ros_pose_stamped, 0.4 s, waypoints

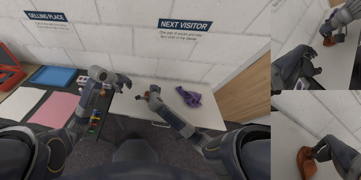R 494 -121 866, 33 -6 -94, 93 -16 33, 0, tips 15 34 125, 21 49 125, 7 50 127, -13 47 122, -28 49 109. L 454 67 962, -1 0 -100, -66 75 0, 45, tips 15 -17 124, 21 -77 125, 4 -77 125, -13 -77 122, -28 -80 109. Base. Head 0 55. Camera 104 0 1459, 57 0 -82, 0 -100 0
right_pose: {position: {x: 0.4940, y: -0.1207, z: 0.8658}, orientation: {x: 0.754, y: 0.634, z: 0.109, w: 0.129}}
right_gripper: {position: 0.0000}
right_thumb: {thumb_x: 0.0151, thumb_y: 0.0344, thumb_z: 0.1248}
right_index: {index_x: 0.0215, index_y: 0.0492, index_z: 0.1253}
right_middle: {middle_x: 0.0073, middle_y: 0.0497, middle_z: 0.1267}
right_ring: {ring_x: -0.0126, ring_y: 0.0472, ring_z: 0.1219}
right_little: {little_x: -0.0280, little_y: 0.0492, little_z: 0.1093}
left_pose: {position: {x: 0.4542, y: 0.0665, z: 0.9620}, orientation: {x: 0.351, y: -0.937, z: -0.001, w: 0.003}}
left_gripper: {position: 0.0450}
left_thumb: {thumb_x: 0.0148, thumb_y: -0.0169, thumb_z: 0.1243}
left_index: {index_x: 0.0208, index_y: -0.0771, index_z: 0.1253}
left_middle: {middle_x: 0.0037, middle_y: -0.0767, middle_z: 0.1251}
left_ring: {ring_x: -0.0128, ring_y: -0.0774, ring_z: 0.1219}
left_little: {little_x: -0.0278, little_y: -0.0796, little_z: 0.1091}
base: {forward: 0.0000, left: 0.0000, turn_left: 0.000}
head: {pan: 0.001, tilt: 0.961}

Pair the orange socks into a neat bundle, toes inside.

right_pose: {position: {x: 0.4879, y: -0.1198, z: 0.8555}, orientation: {x: 0.754, y: 0.634, z: 0.111, w: 0.131}}
right_gripper: {position: 0.0434}
right_thumb: {thumb_x: 0.0150, thumb_y: 0.0140, thumb_z: 0.1243}
right_index: {index_x: 0.0212, index_y: 0.0780, index_z: 0.1259}
right_middle: {middle_x: 0.0047, middle_y: 0.0789, middle_z: 0.1259}
right_ring: {ring_x: -0.0136, ring_y: 0.0775, ring_z: 0.1223}
right_little: {little_x: -0.0287, little_y: 0.0791, little_z: 0.1101}
left_pose: {position: {x: 0.4551, y: 0.0664, z: 0.9615}, orientation: {x: 0.351, y: -0.937, z: -0.001, w: 0.003}}
left_gripper: {position: 0.0449}
left_thumb: {thumb_x: 0.0150, thumb_y: -0.0171, thumb_z: 0.1243}
left_index: {index_x: 0.0208, index_y: -0.0772, index_z: 0.1253}
left_middle: {middle_x: 0.0037, middle_y: -0.0768, middle_z: 0.1250}
left_ring: {ring_x: -0.0128, ring_y: -0.0775, ring_z: 0.1219}
left_little: {little_x: -0.0278, little_y: -0.0798, little_z: 0.1091}
